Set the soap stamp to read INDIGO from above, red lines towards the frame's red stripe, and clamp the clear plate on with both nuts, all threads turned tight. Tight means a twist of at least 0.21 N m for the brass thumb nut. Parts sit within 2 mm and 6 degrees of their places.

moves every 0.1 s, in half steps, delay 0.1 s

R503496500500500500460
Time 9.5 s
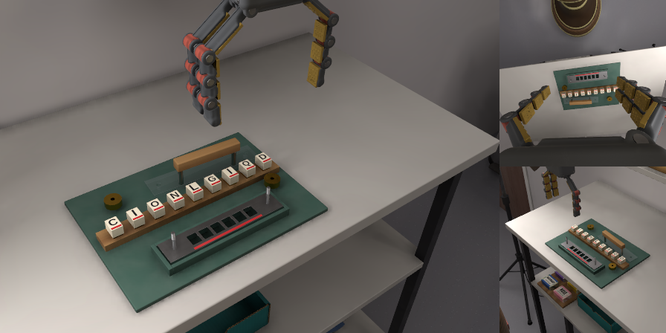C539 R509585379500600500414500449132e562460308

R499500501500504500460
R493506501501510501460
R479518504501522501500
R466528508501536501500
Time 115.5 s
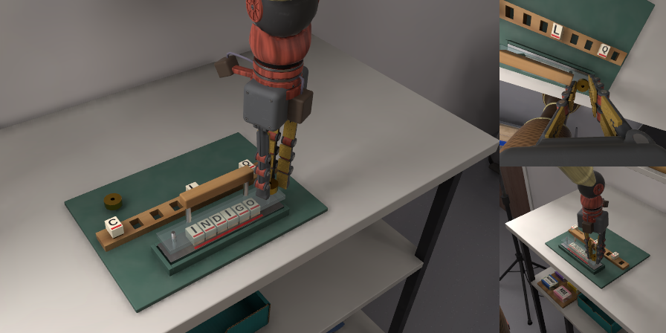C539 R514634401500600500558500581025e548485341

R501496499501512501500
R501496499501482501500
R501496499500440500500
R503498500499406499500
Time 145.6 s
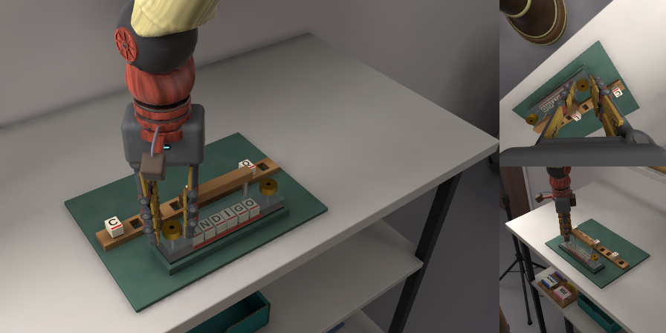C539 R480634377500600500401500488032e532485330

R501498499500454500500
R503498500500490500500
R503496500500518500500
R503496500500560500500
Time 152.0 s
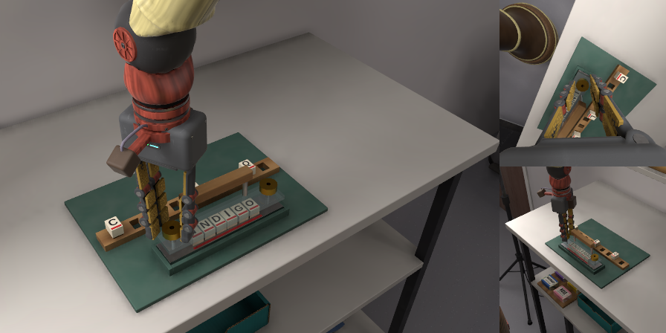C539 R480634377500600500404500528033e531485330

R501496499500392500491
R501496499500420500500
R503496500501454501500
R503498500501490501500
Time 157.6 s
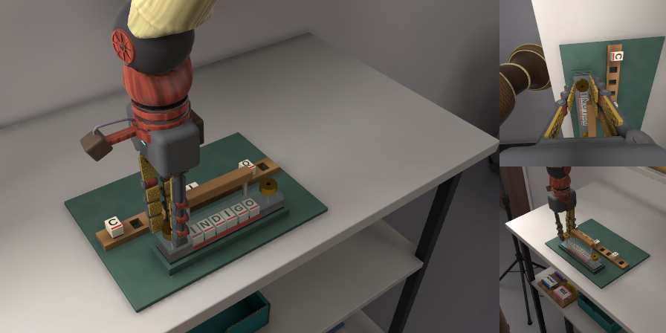C539 R480634377500600500442500582032e531486330

R504496499500406500500
R503496500500388500500
R503498500500386500500
R501498499500384500500
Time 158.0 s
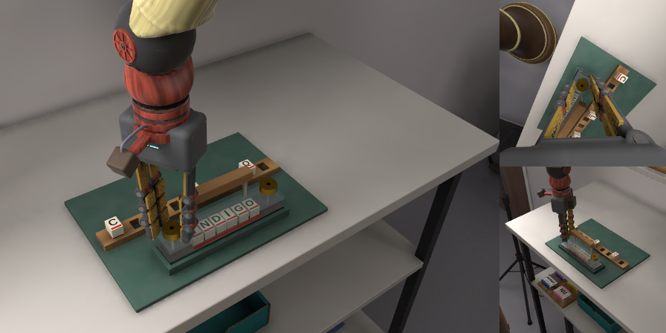C539 R480634378500600500404500528033e531485330

R501496499500390500490
R501496499500420500500
R503496500500454500500
R503498500500480500500
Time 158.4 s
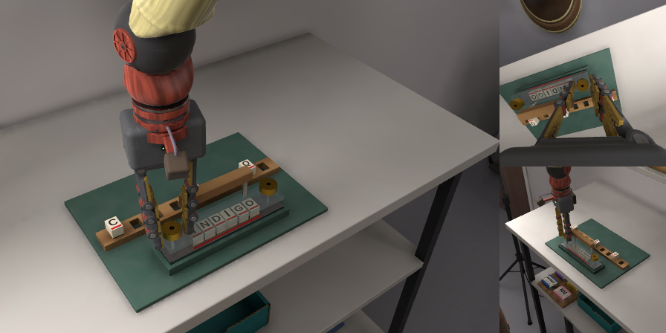C539 R480634377500600500407500463033e531485330

hold
hold
hold
R503496497500500500495
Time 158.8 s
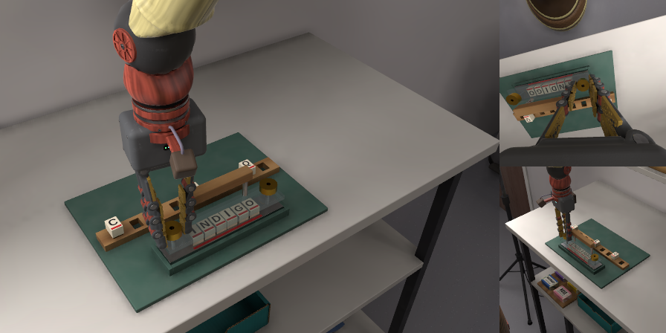C539 R480634378500600500409500458026e531485330

hold
hold
R503496497500510500500
R503496497500526500500
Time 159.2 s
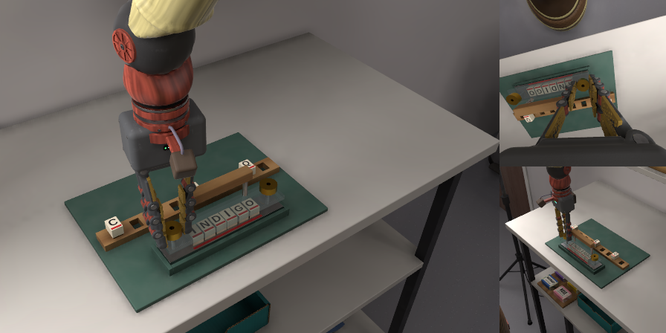C539 R480634378500600500409500458026e531485330

R503496500499560501500
R503496500499594501500
R501496499500612503500
R501496499501614501500
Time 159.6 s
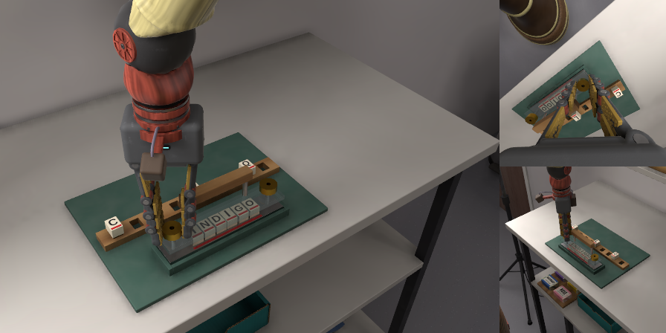C539 R480634377500600500400500507026e531486330

R501496499500614500500
R501496499499610501510
R500496500500582503507
R501496501501546501500
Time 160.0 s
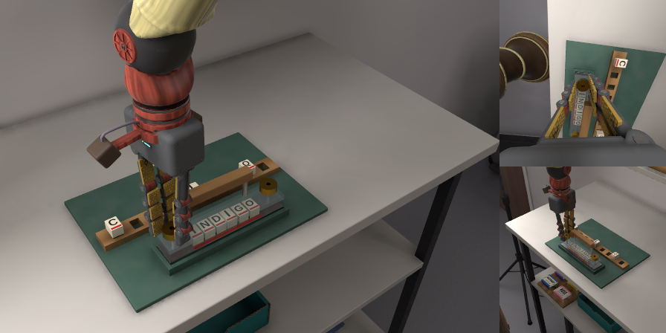C539 R480634377500600500435501576026e531485330

R501496501501510501500
R501496501500482500500
R503496500500440500500
R503496500500406500500
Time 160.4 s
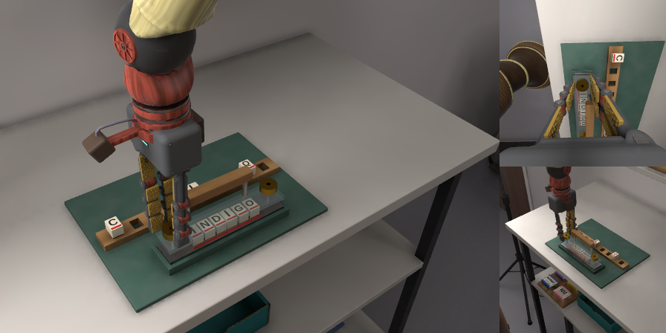C539 R480634378500600500436500577033e531485330

R503496497500388500500
R501496499500386500500
R501498499500384500500
R503498500500390500490
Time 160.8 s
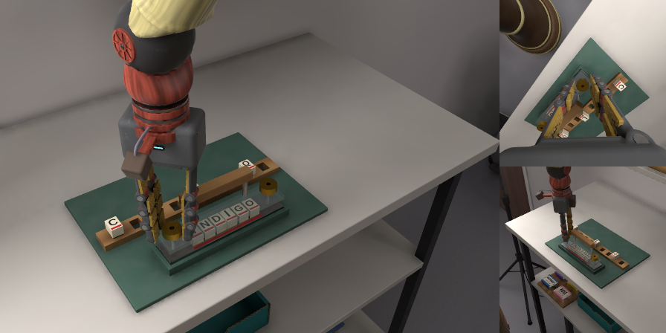C539 R480634377500600500400500508033e531485330

R503498500500420500500
R503496500500456500500
R501496499500490500500
R503496497501518501500
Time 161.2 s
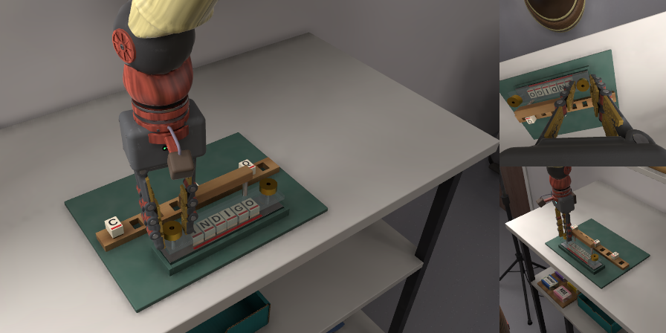C539 R480634378500600500409500460028e531486330

R504496499501558501500
R504496499499594501500
R503496500499612501496
R503496500500616500500
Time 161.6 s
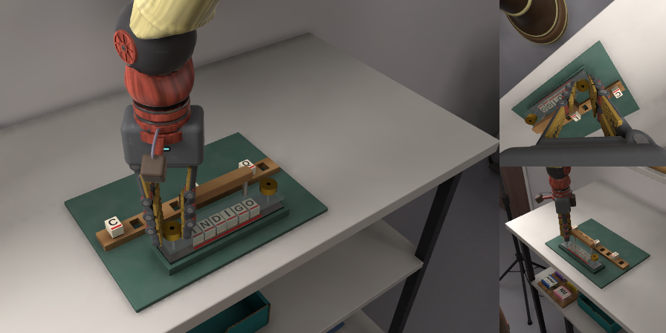C539 R480634377500600500400500507025e531485330

R503496500500614500500
R503496500500608500510
R503496500500580500507
R503496500500546500500
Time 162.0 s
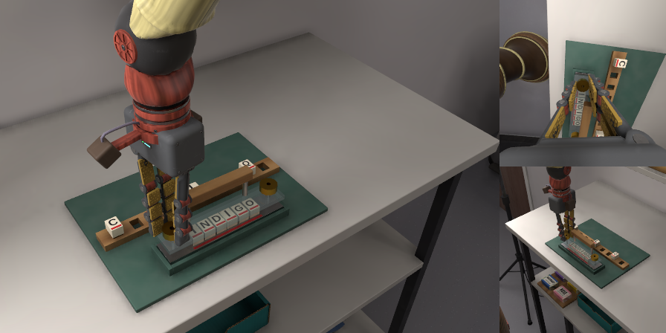C539 R480634377500600500435500576025e531486330

R503496500501512501500
R501496499500482500500
R503496497500440500500
R501496499500406500500
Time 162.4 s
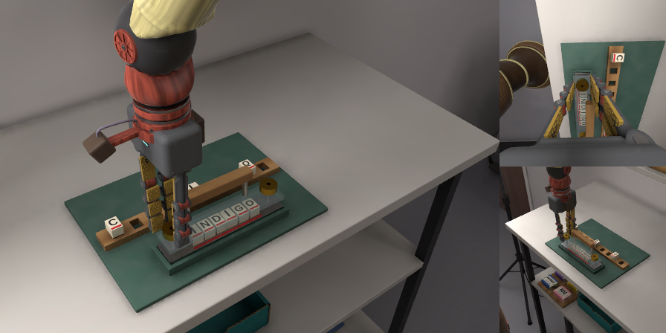C539 R480634377500600500436500577032e531485330

R503498500500388500500
R503498500500386500500
R503496500500386500500
R501496499500390500491
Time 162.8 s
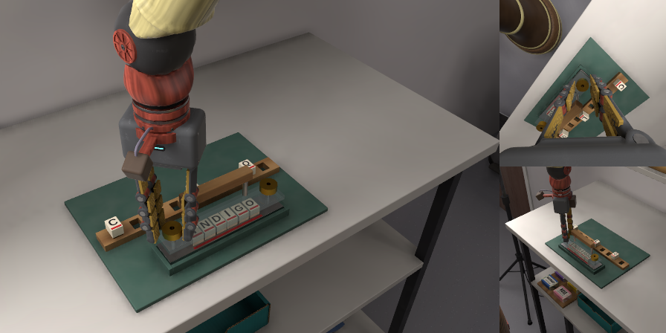C539 R480634378500600500400500508032e531486330

R501496499500418500500
R503498497500454500500
R504496499500490500500
R503496500500518500500
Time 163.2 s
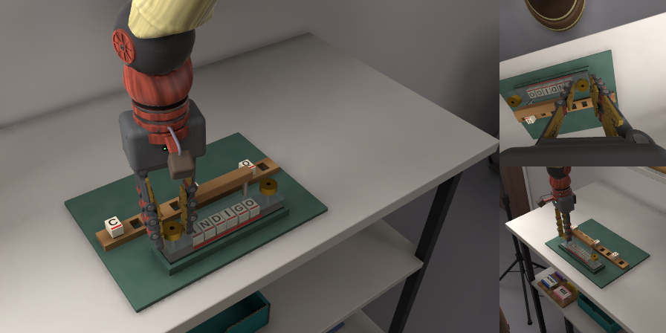C539 R480634377500600500409500459028e531486330

R503496500501560501500
R503496500501594501496
R503496500499612501500
R503496500499616501500
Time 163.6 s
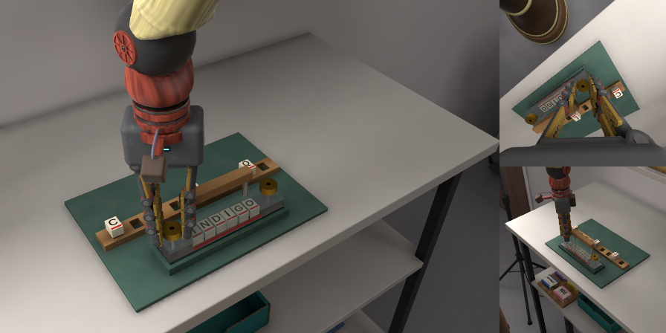C539 R480634377500600500400500506025e531485330

R501496501500616500500
R501496501500608500510
R501496501501580501507
R501496501501546501500
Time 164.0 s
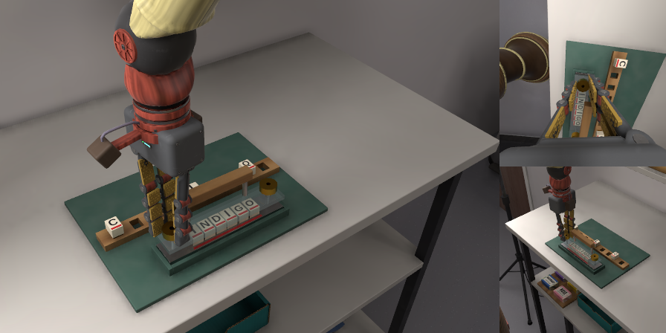C539 R480634377500600499435501576025e531486331

R501496501501510501500
R501496501500482500500
R503496497501440499500
R503496497501406499500
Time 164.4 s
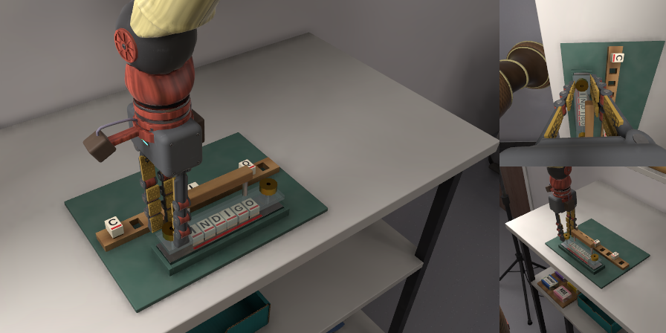C539 R480634378500600500436500577032e531486331

R503496497500388500500
R503496500500386500500
R503498500500386500500
R503498500500390500491
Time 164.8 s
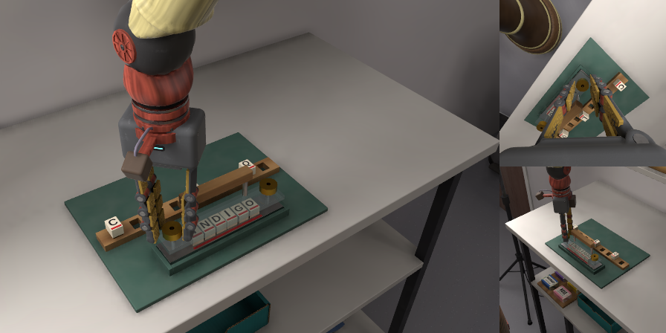C539 R480634378500600500400500508032e531485330

R501498499500420500500
R501496499500454500500
R503496500500490500500
R503496500499518501500
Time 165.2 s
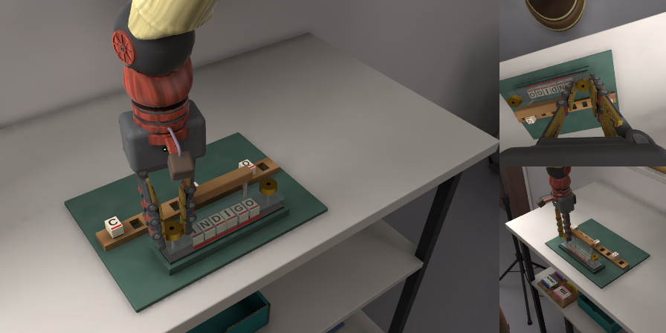C539 R480634377501600500409501459026e531486330

R503496500500560503496
R503496500501594501500
R503496500500612500500
R503496500500614500500
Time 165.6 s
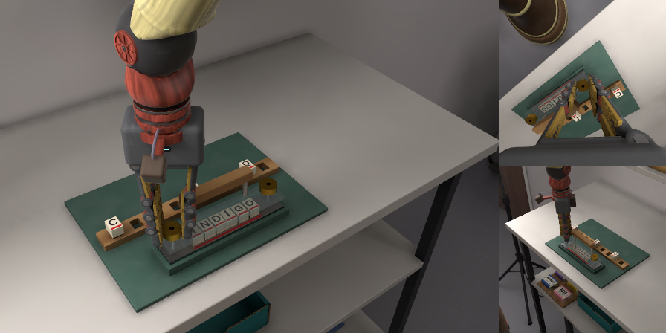C539 R480634377500600500400500507026e531485330

R503496500500614500500
R503496500501610501510
R501496501501582501507
R501496501500546500500
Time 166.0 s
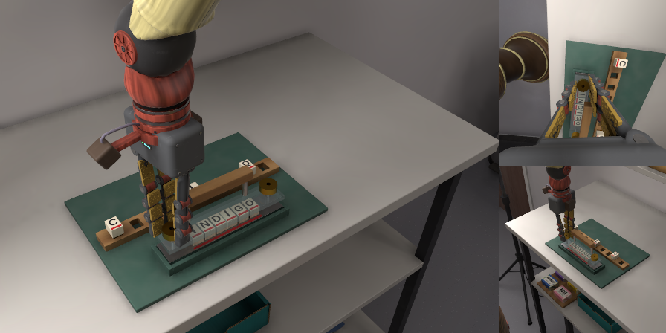C539 R480634377500600500435500576026e531486330

R501496501500510500500
R501496501501480501500
R503496500501440501500
R503496497500406500500
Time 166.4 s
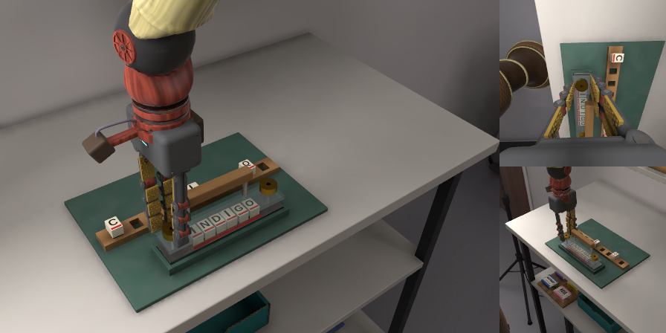C539 R480634378500600500436500576033e531486330

R503496497500388500500
R501496499500386500500
R503498500500386500500
R503496500500390500490
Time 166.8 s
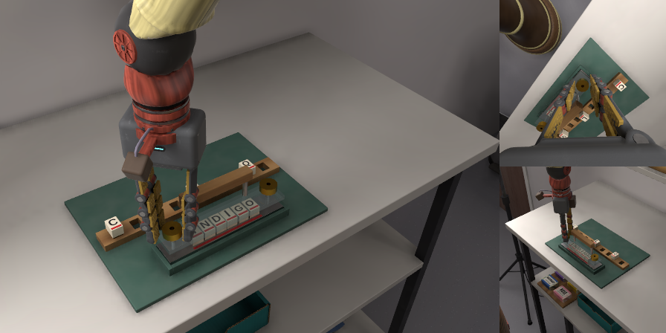C539 R480634377500600500400500508033e531485330

R504496499500418500500
R503496497500454500500
R501498499500480500500
hold
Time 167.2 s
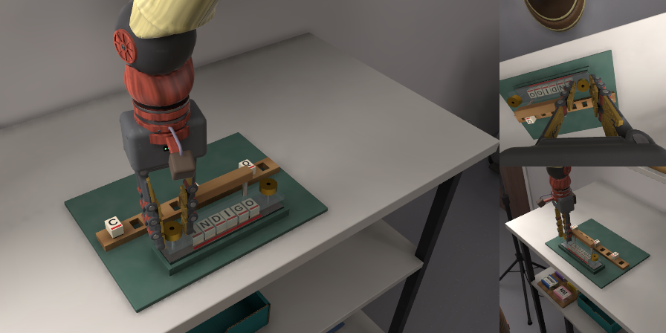C539 R480634377500600500409500459027e531485330

hold
hold
R503496500501500501496
hold
hold
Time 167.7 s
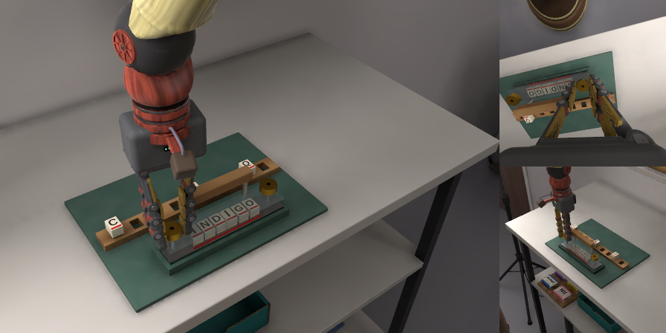C539 R480634377500600500410500457026e531486330

R501496501500510500504
R501496501500526500500
R501496501500562500500
R501496501500594500500
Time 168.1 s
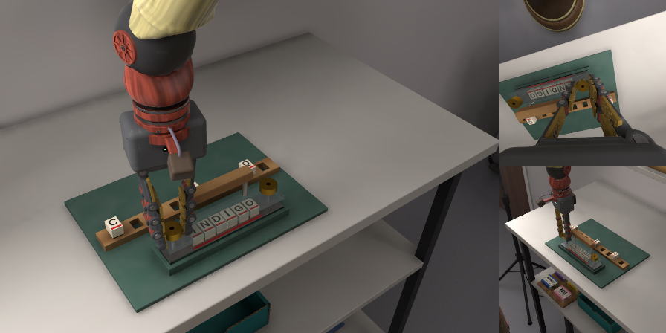C539 R480634377500600500406500465025e531486330

R503496500500612500500
R503496500501616501500
R503496500501616501500
R503496500500610500510
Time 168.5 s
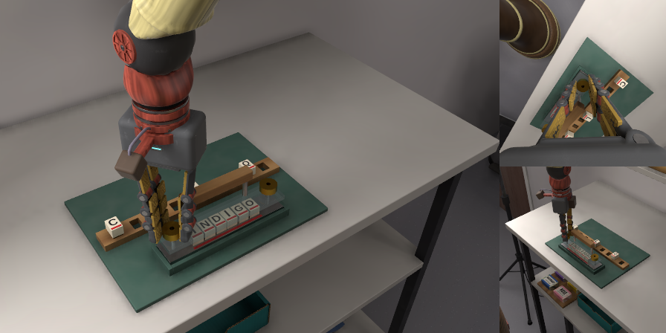C539 R480634377500600500407500537025e531486330

R503496500500582500507
R503496500501546501500
R503496500501512501500
R503496503500482500500
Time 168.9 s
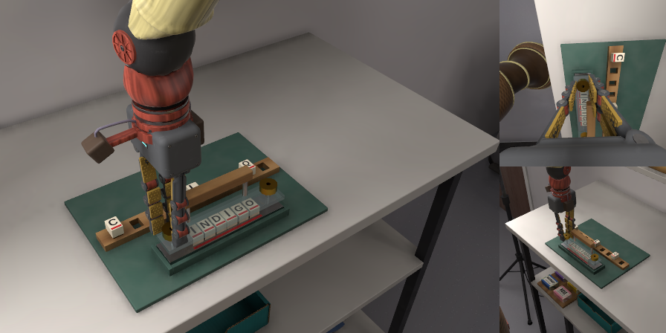C539 R480634377500600500443500582025e531485330

R503496500500442500500
R501498499500406500500
R503498497500388500500
R503496500500386500500
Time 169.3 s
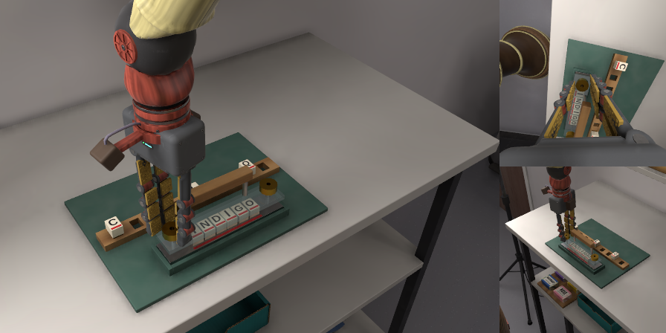C539 R480634378500600500417500556032e531486330

R503496500500386500500
R501496499500390500488
R503498497500418500500
R503496497500454500500
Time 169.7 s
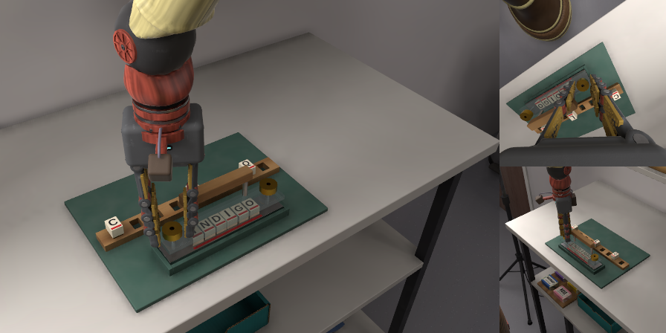C539 R480634378500600500402500478032e531486330

R503496500500490500500
R503496500500518500500
R503498500500560500500
R503498500500594500500
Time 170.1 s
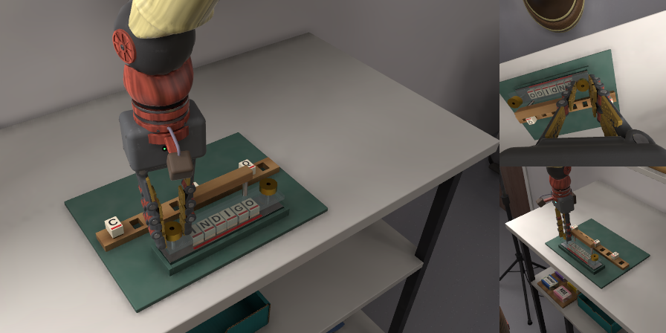C539 R480634377500600500406500465026e531486330

R503498500500612500493
R503498500500616500504
R503498500501616501500
R503498500501608501510
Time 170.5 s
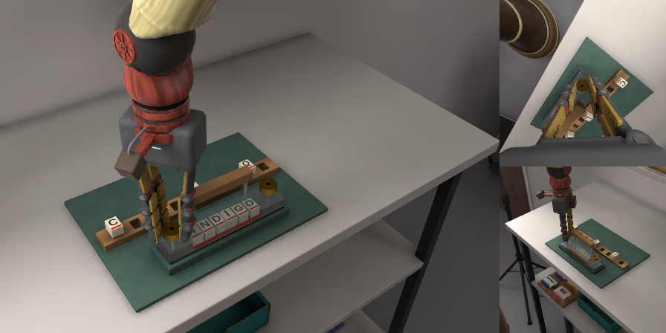C539 R480634377500600500407500537025e531486330

R503498500500580500507
R503498500500546500500
R501496499501510501500
R503496497501482501500
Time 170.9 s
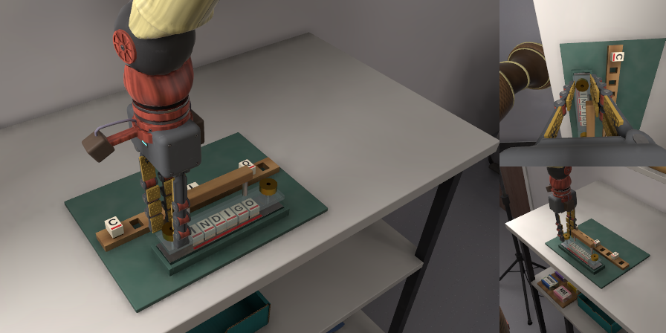C539 R480635378501600500444501583035e531486331

R503496497500440500500
R503496500500406500500
R501496501500388500500
R503496500500386500500
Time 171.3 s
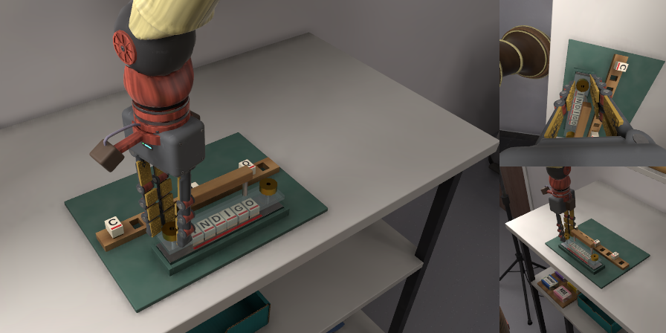C539 R480634377500600500417500556032e531486330

R503498497500386500500
R503496497500390500489
R503496500500418500500
R501496501500454500500
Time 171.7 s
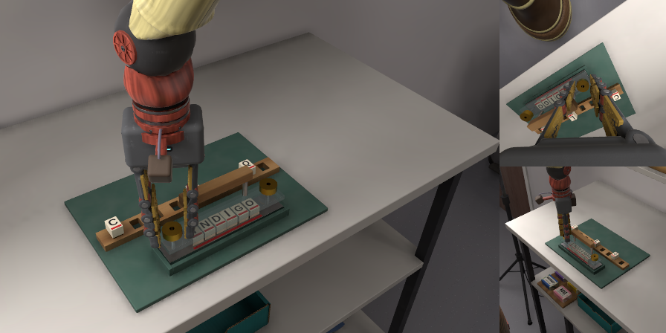C539 R480634377500600500402500478032e531486330

R503498500500490500500
R503498497500518500500
R503496497500560500500
R503496500501594501500
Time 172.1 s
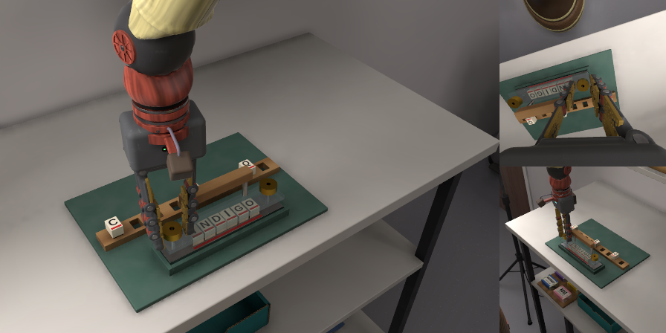C539 R480634377500600500406500465032e531486330

R503496500501612501500
R503496500499614501500
R503496500499614501500
R503496500500610500507
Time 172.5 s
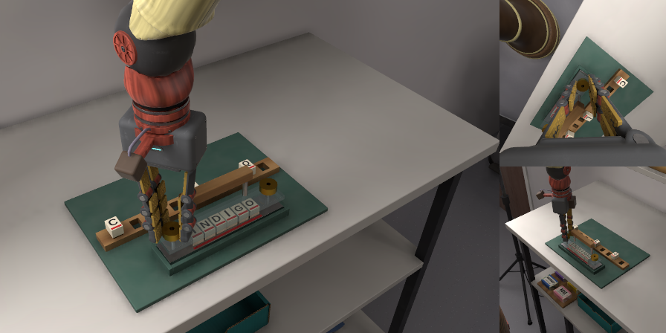C539 R480634377500600500407500537025e531486330

R501496499500580500500
R501496499501546501500
R501496499501512501500
R501496499500482500500
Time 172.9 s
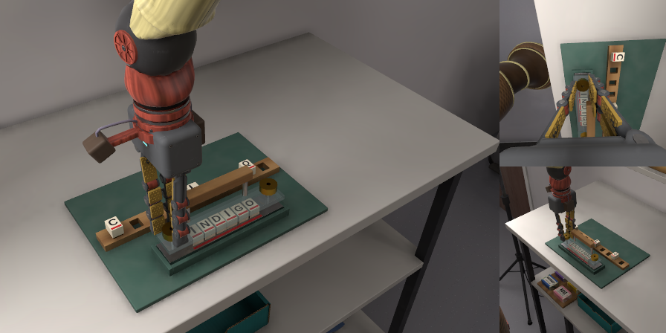C539 R480634377500600500443500582025e531486330

R503496500500440500500
R503498500500406500500
R503498500500388500500
R503496500500384500500
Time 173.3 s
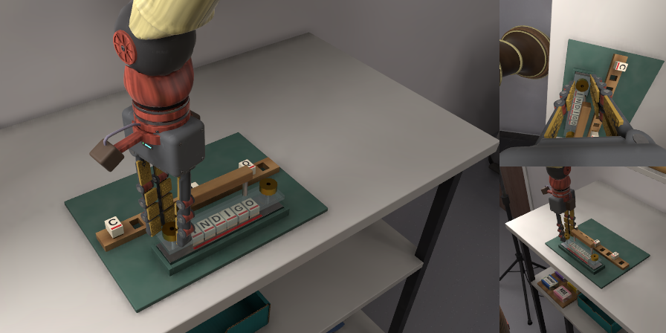C539 R480634377500600500417500556033e531486330

R503496500500384500500
R503496497500392500488
R503498497500420500500
R501496499500454500500
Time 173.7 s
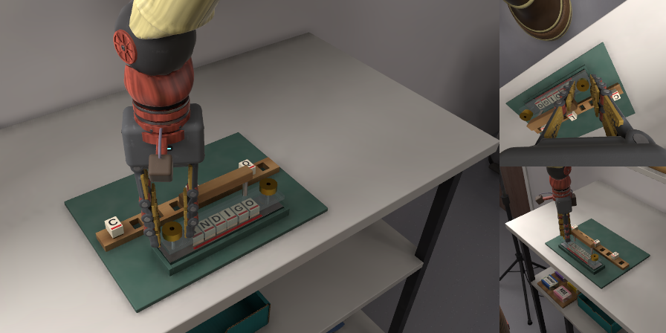C539 R480634377500600500402500478033e531486330

R503496500500490500500
R503496500500518500500
R503498500500558500500
R503498500500594500500
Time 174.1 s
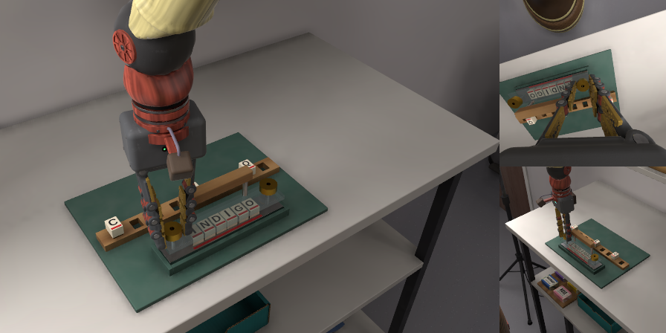C539 R480634377500600500406500465026e531486330

R503498500501612501500
R501498499501616501493
R501498499500616500504
R501498499499610501510
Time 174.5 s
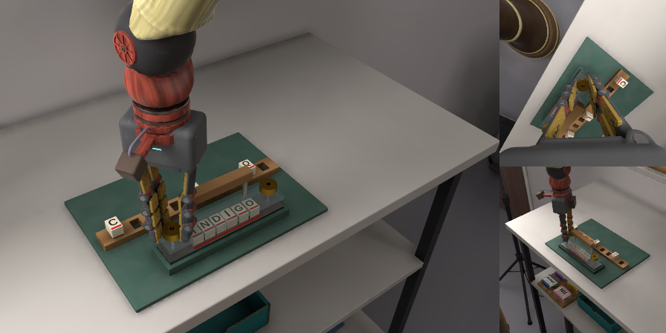C539 R480634377501600500407500537025e531486330

R503498500500580503507
R501498501501546501500
R500496500500512500500
R501496499500482500500
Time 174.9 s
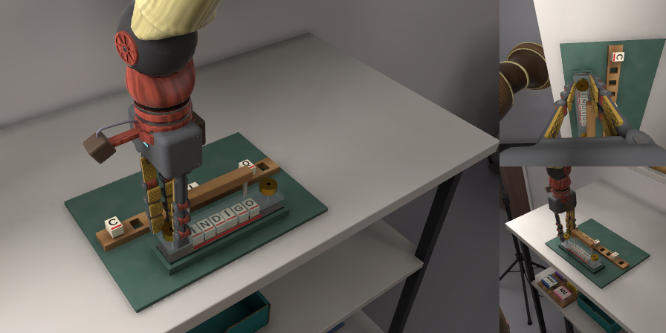C539 R480635378500600500443500582033e531486330

R504496499500442500500
R504496499500410500500
R503496500500394500500
R501496499500392500500
